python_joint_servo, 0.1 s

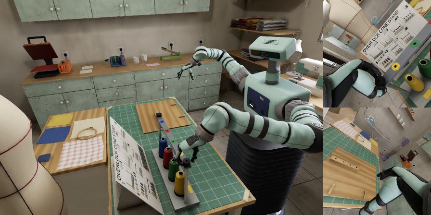R joints 137 116 -105 128 -130 103 -150, 399 -399 1142, 0 0 -100, 91 -42 0, 81, tips 13 -10 103, 18 89 104, 3 90 105. L joints 96 75 -69 78 107 -82 53, 629 349 1119, -1 0 -100, -100 -3 1, 29, tips 12 -19 104, 20 -60 105, 6 -61 105. Torso joints 230. Base. Camera 791 816 1607, -15 -86 -48, -98 19 -4
right.servo_j([2.394, 2.022, -1.825, 2.240, -2.264, 1.795, -2.619])
right.gripper.move(0.081)
right.move_thumb(0.013, -0.010, 0.103)
right.move_index(0.018, 0.089, 0.104)
right.move_middle(0.003, 0.090, 0.105)
left.servo_j([1.671, 1.309, -1.203, 1.366, 1.868, -1.434, 0.920])
left.gripper.move(0.029)
left.move_thumb(0.012, -0.019, 0.104)
left.move_index(0.020, -0.060, 0.105)
left.move_middle(0.006, -0.061, 0.105)
torso.move(0.230)
base.move(0.000, 0.000, 0.000)

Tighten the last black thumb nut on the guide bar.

left.servo_j([1.781, 1.249, -1.340, 1.388, 1.777, -1.655, 1.548])
left.gripper.move(0.031)
left.move_thumb(0.013, -0.017, 0.104)
left.move_middle(0.006, -0.062, 0.105)
